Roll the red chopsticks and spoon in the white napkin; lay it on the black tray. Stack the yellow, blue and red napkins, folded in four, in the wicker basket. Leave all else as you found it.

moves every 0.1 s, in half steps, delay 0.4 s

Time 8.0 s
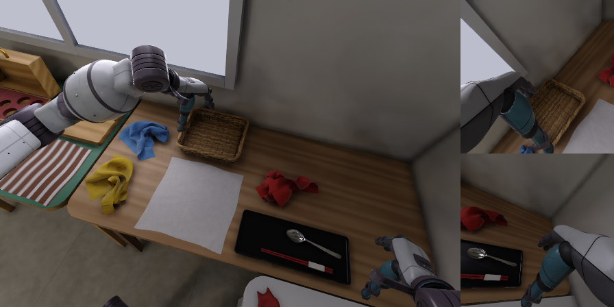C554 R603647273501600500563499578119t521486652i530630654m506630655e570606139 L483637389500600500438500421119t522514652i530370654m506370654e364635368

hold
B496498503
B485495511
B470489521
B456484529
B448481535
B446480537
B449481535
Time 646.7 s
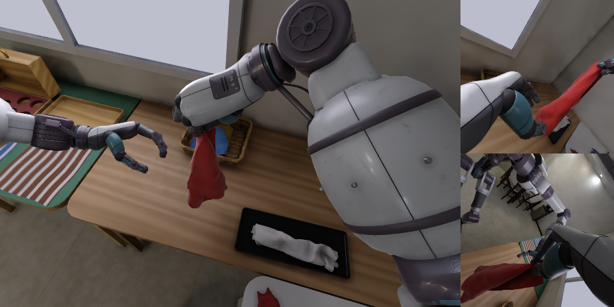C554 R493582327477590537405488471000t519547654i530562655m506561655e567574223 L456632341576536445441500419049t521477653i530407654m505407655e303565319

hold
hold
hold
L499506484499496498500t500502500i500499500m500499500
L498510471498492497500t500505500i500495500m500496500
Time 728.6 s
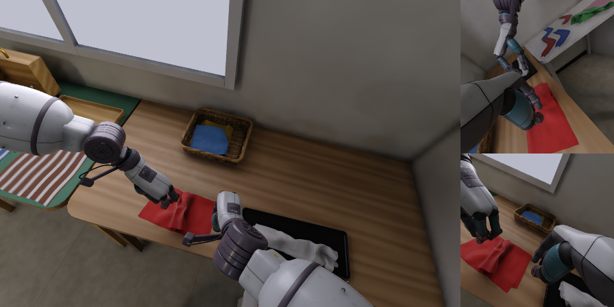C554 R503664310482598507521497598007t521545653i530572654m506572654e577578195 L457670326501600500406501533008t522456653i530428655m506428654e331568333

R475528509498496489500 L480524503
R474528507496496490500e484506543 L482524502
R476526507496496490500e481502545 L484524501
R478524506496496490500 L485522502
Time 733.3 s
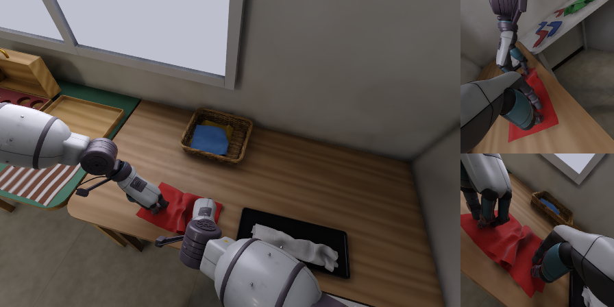C554 R493688313500600500514500599007t522544654i530572655m506572654e570589217 L446688328501600500406501534007t522456653i530428655m506428654e325579331

R514502496 L492502502t500499500i500499500
R514502496t499499499 L492502502t500495498i500502499m500502499
R512504497i500501500 L493504504t501492498i500505498m500503499
R512504497 L495502503i500504499
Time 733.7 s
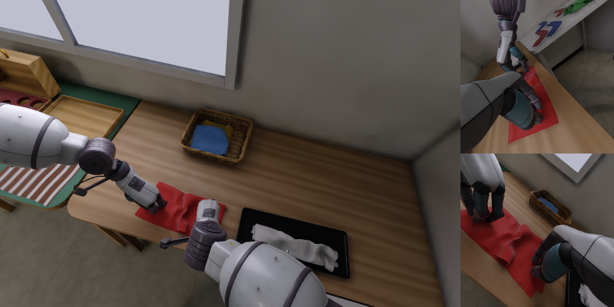C554 R495688312500600500514500599007t522544653i530572655m506572654e571588214 L444689328501600500406501534007t522455653i530429654m506428654e323579331

R511502495t500500501i499501500 L495502503t500494498i500504499
R513502494t501502500i499499500m500499500 L495500503t500497499
R512502497t501507498i499495498m500497499 L495502503t500499500i500501500
R509502499t501511496i500491497m500495498 L497502502t500502501
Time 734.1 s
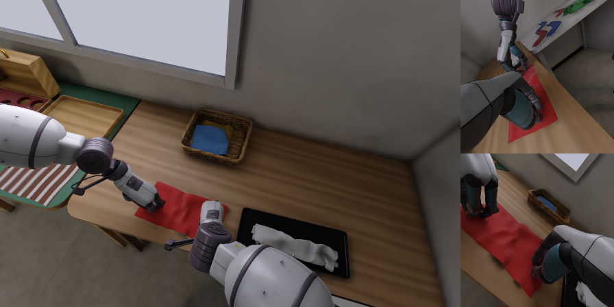C554 R498688311500600500514500599008t521543653i531572654m506572654e572588212 L443689329501600500406501534002t522451652i530430653m506429654e322580330

R504502500t500508498i500494499m500497499 Lt499508502i500496501m500497501
Rt500503500i500498500 Li500496501
Rt499493503i500505502m500505502 Li500496502
Ri500506502 Lt500505502i500496502
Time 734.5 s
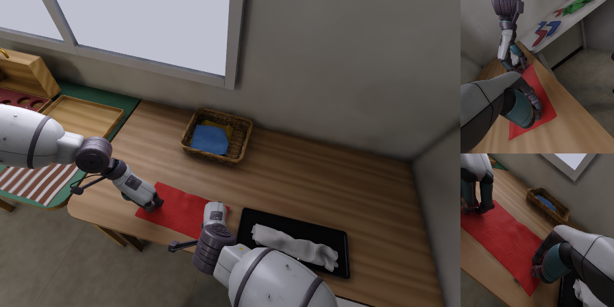C554 R500688310500600500514500599005t522546652i530571654m506571654e573588209 L442689329501600500406501534000t522448651i530431653m506431653e321580329

Ri500506502m500506502 Lt500505502i500496502
Rt500495501i500505501 Lt500505502i500495502
Rm500503501 L500504500
Rt500498500 Lt500502500
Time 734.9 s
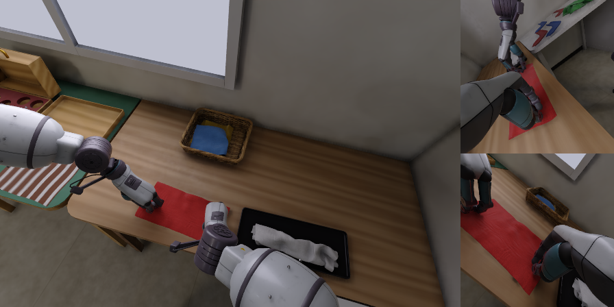C554 R501688310500600500514500599000t522550652i530567653m506568653e573588209 L442689329501600500406501534003t521452652i530430654m506428654e320580329

Li500495501
L500504500
R500494500 L500498500
R500484500 L500492500
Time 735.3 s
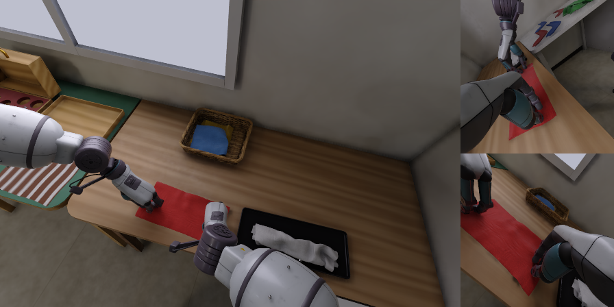C554 R501688310500600500514500599008t521544653i530573655m506573655e573588209 L442688329501600500406501534007t521456654i530429655m506428654e320580329

R501474502i500499500m500500499 L501484502i500497500
R503470501t500501500m500498499 L500480500t500499500i500502499
R502470499 L500480500i500503499
R502470499i500499500e502476496 L500482500497498499500i500503499
R502474499 L500482500
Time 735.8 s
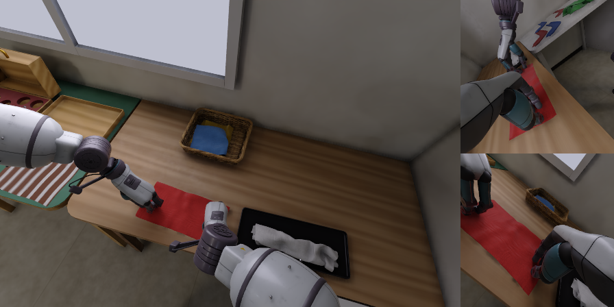C554 R501686310500600500514500599010t521543653i530574655m506574655e573587209 L441688329501600500406500534010t521457653i530425656m506428654e320580329

R500476500 L500484500500500500500i500501500
R500486500
hold
L500500500
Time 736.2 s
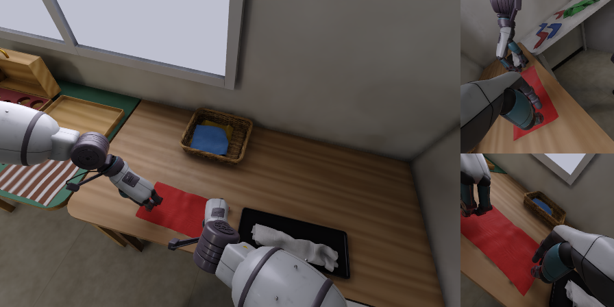C554 R501680310500600500514500599008t521544653i530573655m506572654e574584207 L442684329501600500406501533009t521456653i530427655m506428654e318578329

hold
R500498500t500498500i500501500m500502500 Lt500502500i500498500m500498501
R508488498501502506500t500495500i500505500m500505500 L509496499t500505500i500495500m500495501
R516478495506504513500t500491500i500508500m500508500 L520492497t500508500i500492500m500491500e521492508
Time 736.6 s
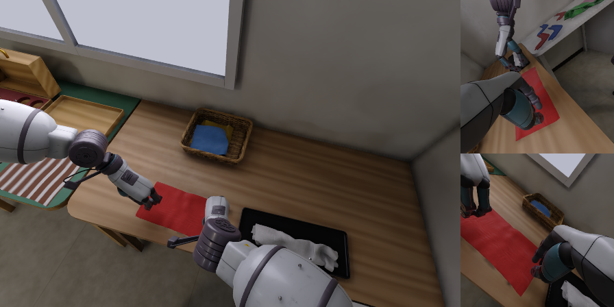C554 R501677310500600500514500599008t521544653i530572655m506572654e574581207 L442681329501600500406501533008t521456653i530428655m506428654e318578328

R522472494506506517500t500489500i500511500m500510500 L527490498t500510500i500490500m500490500e525490510
R524470493507508519500t500489500i500510500m500510500 L527492498t500511500i500489500m500489500e525490510
R523472491507508519500 L524496497t500512500i500488500m500489500
R524468493507506519500 L525492499t500512500i500488500m500489500
R525470491505506520500 L524492497t500512500i500489500m500489500
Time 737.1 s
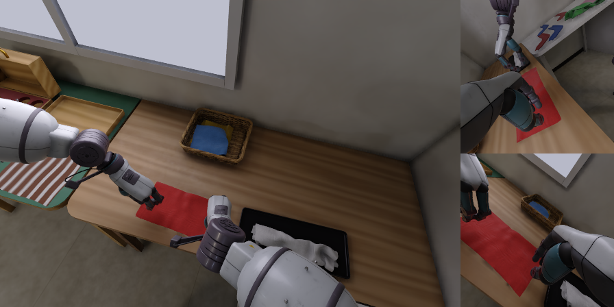C554 R503675310496600502515499599016t521540653i530576655m506577654e575581203 L443681329501600500406501533017t521461653i530424655m506423655e319577329

R528470492506508522500e509494443 L527492498t501510500i500490500m500490500
R530470491506510522500e508496444 L528494497i500494500
R530470491509510523500e507496442 L528496497
R529474489507508524500e505502443 L527500498
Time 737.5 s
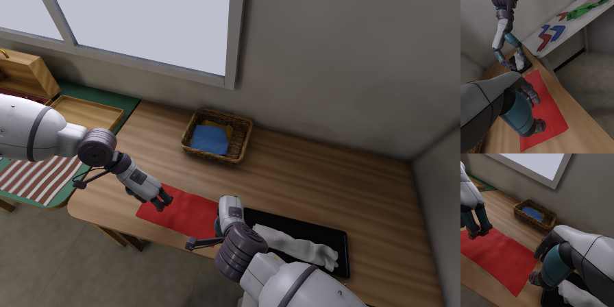C554 R507668308483598507520497598036t521530653i530586655m506586654e578581191 L449679329501600500406501533045t521474653i530409655m506409655e325576331

R529472489509508525500e504504439 L527498498t500501500
R531472490509508525500e502504442 L526500496
R533474489509510525500e502500442 L524500497
R533474489509510525500 L525502499
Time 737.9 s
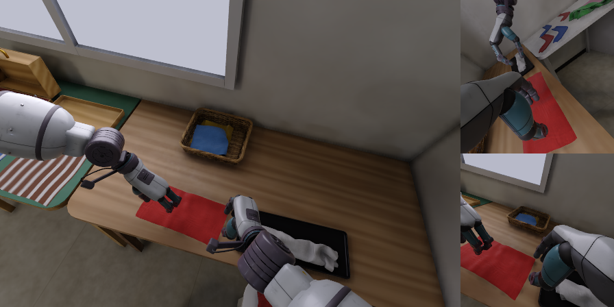C554 R512661307468594514527495596037t521529653i530586655m506587654e580580179 L454678328501600499406501533064t522484653i530400655m506400655e330575333

R533476489507510524500 L525504499
R531478490509508523500 L524504497e528494507
R530482488509508523500 L521506496
R530482488507508524500 L521506499
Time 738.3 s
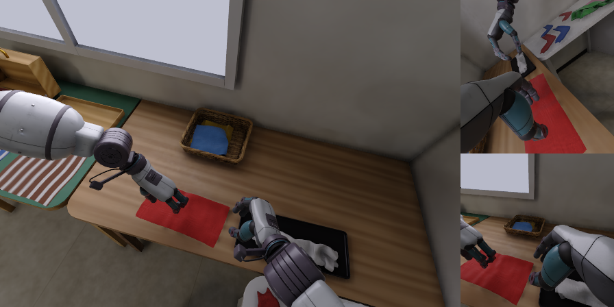C554 R518655305453586522534495594037t521529653i530586655m506587654e580580167 L460678327501600500406501533064t522484653i530400655m506399655e335574334

R527482490506508522500 L520508497
R528484492507508519500 L518508498
R525488491507508519500 L515510498
R525488491507508519500 L515510498
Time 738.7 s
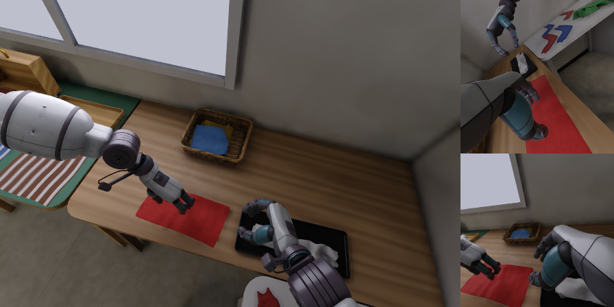C554 R524650303441575530541495591037t521529653i530586655m506587654e580581157 L465678327501600499406501533065t522485653i530400655m506399655e341574336

R523490491507506519500 L513510499
R523490491506506517500 L513508499
R522492494505506516500 L512510500
R512494497504504510500
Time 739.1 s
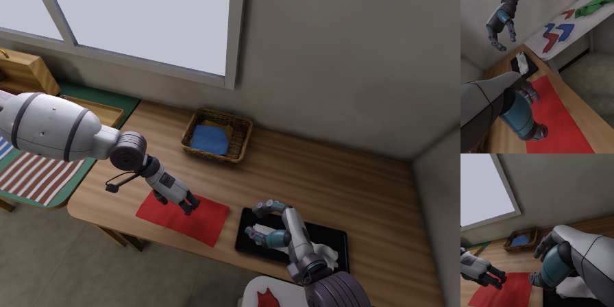C554 R530646301433564537547497588037t521529653i530586655m506587654e579581151 L469680327501600499406501533065t522485653i530400655m506399655e345575337

hold
R500498500501500502500
hold
hold
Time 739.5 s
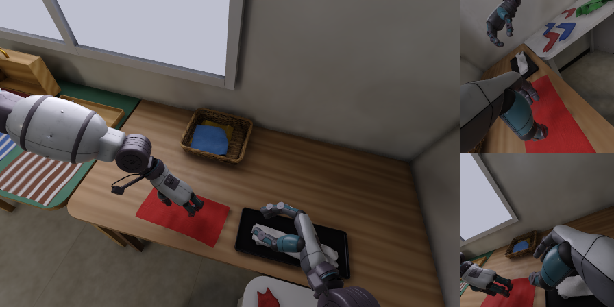C554 R534643300427553543551499586037t521529653i530586655m506587654e578584146 L472682326501600500406501533065t522485653i530400655m506399655e348576337

R500500500 L503508498
L505518497e515504502
L505522497
L504520500
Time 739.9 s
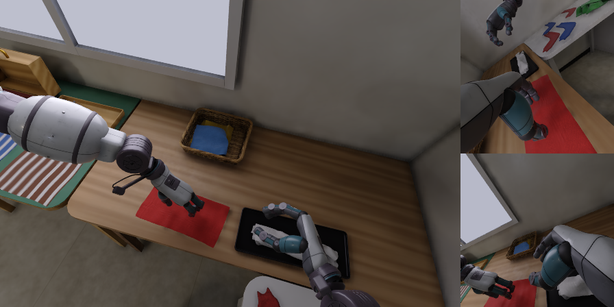C554 R535643299427552544551500586037t521529653i530586655m506587654e578586145 L472682326501600500406501533065t522485653i530400655m506399655e348577337

L502512499
hold
hold
L501500502
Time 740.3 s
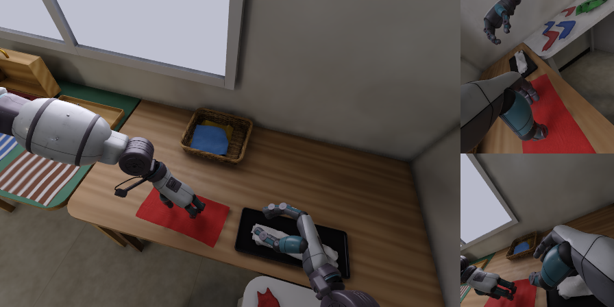C554 R535643299426551544551500586037t521529653i530586655m506587654e578586145 L473685326501600500406501533065t522485653i530400655m506399655e350577338

hold
L500504500
L500506500
L500506500
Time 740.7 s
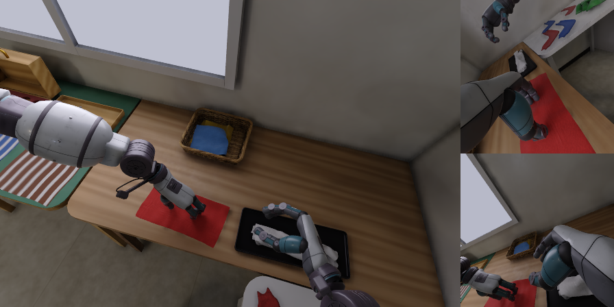C554 R535643299426551544551500586037t521529653i530586655m506587654e578586145 L473687326501600500406501533065t522485653i530400655m506399655e351578338

L500506500
L500506500
L500508500
L500508500
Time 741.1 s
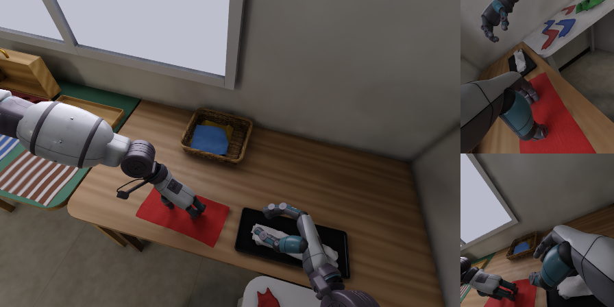C554 R535643299426551544551500586037t521529653i530586655m506587654e578586145 L473688326501600500406501533065t522485653i530400655m506399655e351579338

hold
hold
Lt499499500
hold
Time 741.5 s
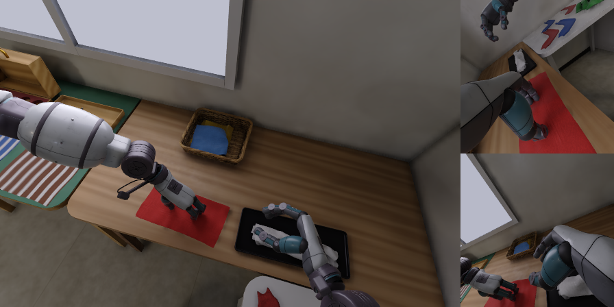C554 R535643299426551544551500586037t521529653i530586655m506587654e578586145 L473688326501600500406501533065t522485653i530400655m506400654e351579338

hold
Li500499500
L500508500499500503500
hold
L500506500
hold
L499506498501500502500
hold
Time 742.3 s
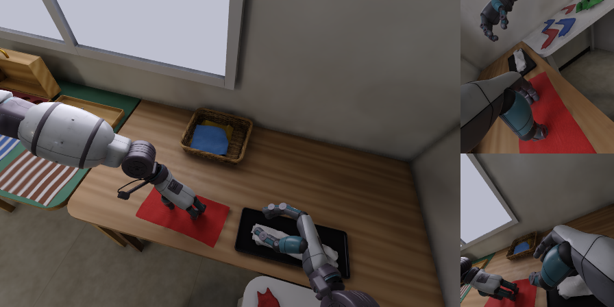C554 R535643299427552544551500586037t521529653i530586655m506587654e578586145 L473688326500600500406500533064t521485653i530400655m506400654e351579338

Lm500499501
hold
Lt500496500i500503500m500503500
Lt500493500i500507500m500507500
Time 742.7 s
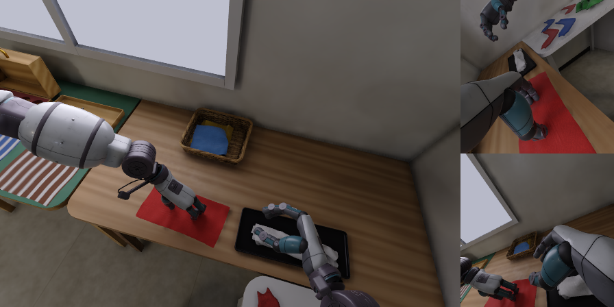C554 R535643299426551544551500586037t521529653i530586655m506587654e578586145 L473688326500600500406500533064t521484653i530399655m506400654e351579338

L498508501t500490500i500510500m500510500
Lt501489500i500512500m500511500
Lt501489500i500512500m500511500
L499508498t500491500i500505500m500505500
Lt500497500i500505500m500504500
Lt500496500
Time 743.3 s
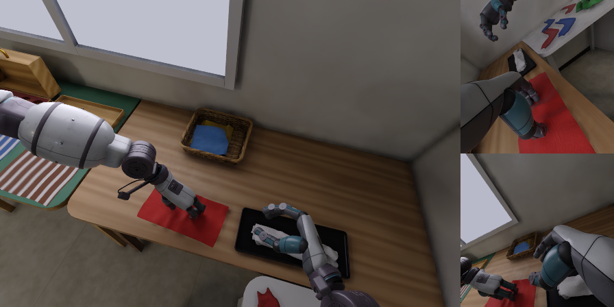C554 R535643299426551544551500586037t521529653i530586655m506587654e578586145 L473688326500600500406500533054t521480653i530405655m506406654e351579338

L500506500t501496499i500504499
Lt501489497i500508498m500504499
Lt501485497i500510498m500505499
L499506498t501488497
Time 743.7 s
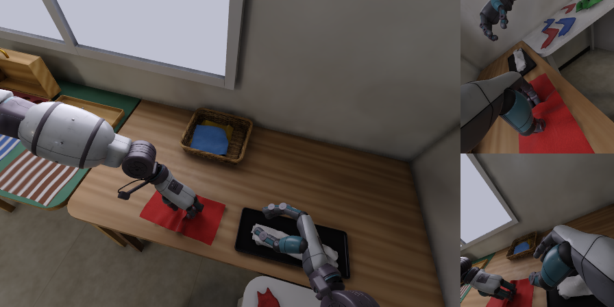C554 R535643299427551544551500586037t521529653i530586655m506587654e578586145 L473688326500600500406500533036t521471654i530414655m506415654e352579338

L499506498m500503500
Lt500499500
Lt499504502i500499501
L497506499t499505502m500500501
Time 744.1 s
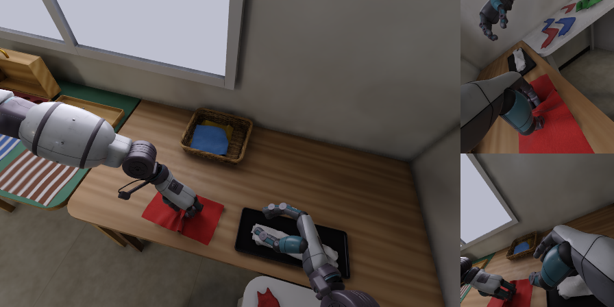C554 R535643299426551544551500586037t521529653i530586655m506587654e578586145 L473689326500600500406500533021t522462652i530422653m506419653e352579338

L497508499
Lt500503501
Lt500503501
Lt500504501i500498501
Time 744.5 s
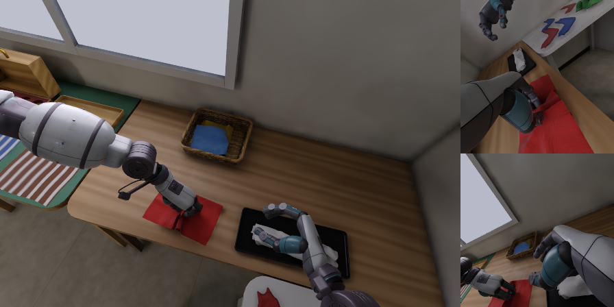C554 R535643299426551544551500586037t521529653i530586655m506587654e578586145 L473689326500600500406500533014t522458651i530425653m506422653e352579338

hold
L497508499
hold
L500508500t500503501
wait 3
L497506499
hold
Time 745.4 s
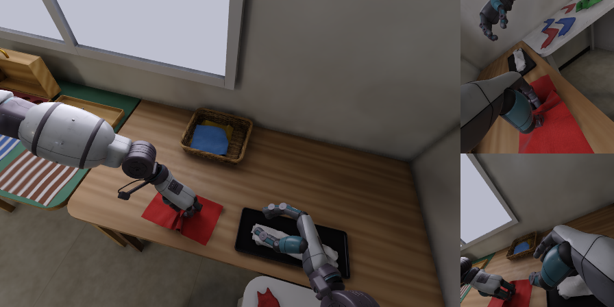C554 R535643299426551544551500586037t521529653i530586655m506587654e578586145 L473689326500600500406500533017t522461652i529425654m506422654e352579338

hold
L499508498
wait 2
Lt500498500i500501500m500501500
L500506500t501493498i500504499m500503499
Lt501487497i500508498m500505499
Lt501487497i500508498m500505499
Lt501490497m500504499
L497504499t501493498i500506499m500503500
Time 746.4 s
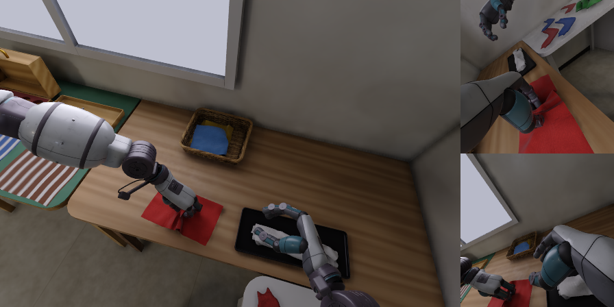C554 R535643299426551544551500586037t521529653i530586655m506587654e578586145 L473689326500600500406500533017t522461653i529425654m506423654e352579338

Lt501493498i500506498m500503499
Li500506498
L499506498t501493498i500507498m500503499
hold
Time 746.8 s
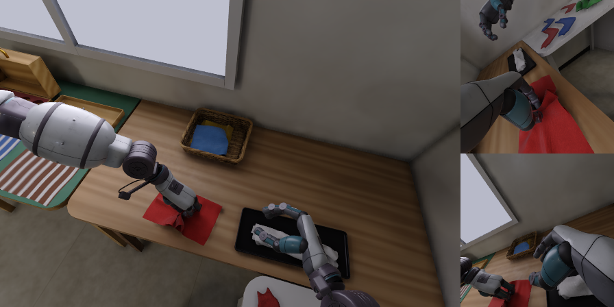C554 R535643299426551544551500586037t521529653i530586655m506587654e578586145 L473689326500600500406500533002t522451650i530430653m506427653e352579338

hold
Lt501492498m500503500
hold
Lt501491497m500504499
Li500508497
L500506500
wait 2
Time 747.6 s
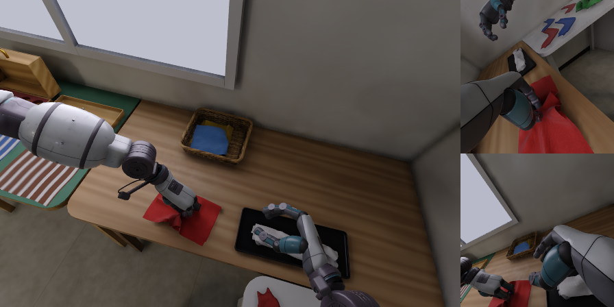C554 R535643299426551544551500586037t521529653i530586655m506587654e578586145 L473689326500600500406500533000t522451651i530431653m505430653e352579338

L500496500
L499490498
L500482500
L498478501
L498474501
L497476499
L500474500e494484499
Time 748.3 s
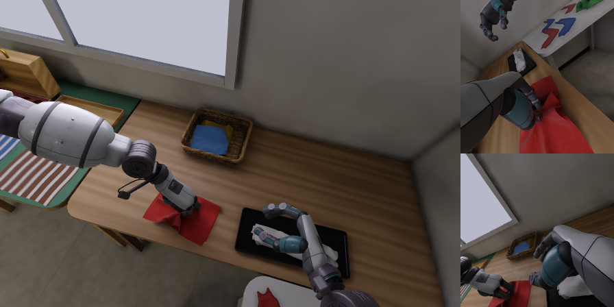C554 R535643299426551544551500586037t521529653i530586655m506587654e578586145 L473688326500600500406500533000t522451651i530431653m505430653e351579338

L500474500499500498500e492484498
L500472500
L500474500
L500476500
